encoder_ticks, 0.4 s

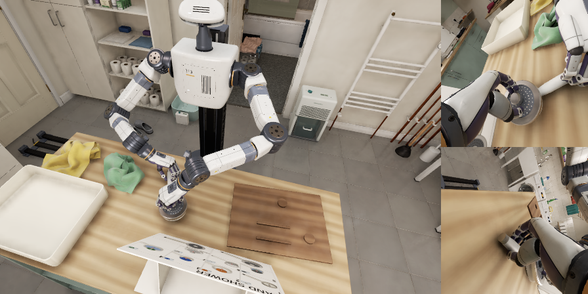R joints 42 32 -51 102 82 -65 -73, 500 -22 18, 35 25 -90, -40 91 10, 22, tips 15 27 124, 21 63 125, 4 65 125, -12 62 122, -27 61 109. L joints 76 29 -80 79 85 -55 -14, 633 50 60, 0 1 -100, -50 87 1, 40, tips 15 -19 124, 24 -74 126, 6 -74 126, -10 -41 63, -22 -40 57. Torso joints 630. Base. Camera 1016 312 845, -67 -15 -73, -25 97 4
2531,2417,1470,3213,2983,1305,1221,22,15,27,124,21,63,125,4,65,125,-12,62,122,-27,61,109,2908,2379,1140,2944,3020,1425,1886,40,15,-19,124,24,-74,126,6,-74,126,-10,-41,63,-22,-40,57,630,0,0,2048

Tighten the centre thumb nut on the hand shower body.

2531,2418,1470,3214,2980,1306,1227,6,20,45,118,20,57,123,4,59,123,-12,57,120,-27,61,109,2907,2371,1108,3080,2624,1316,2604,39,15,-20,124,24,-74,126,6,-74,125,-10,-41,65,-21,-39,59,630,0,0,2048
